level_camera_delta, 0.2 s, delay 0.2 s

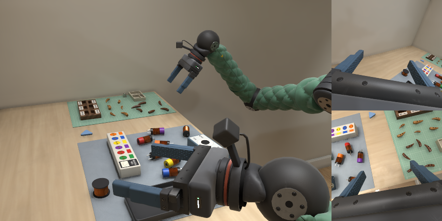R 38 341 1136, -60 79 -12, -30 -8 95, 110. L -35 248 389, -92 7 39, 39 2 92, 110. Camera 490, 0 37 93, 100 0 0

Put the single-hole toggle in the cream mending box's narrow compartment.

R437521568499505488439 L500500500500500500500
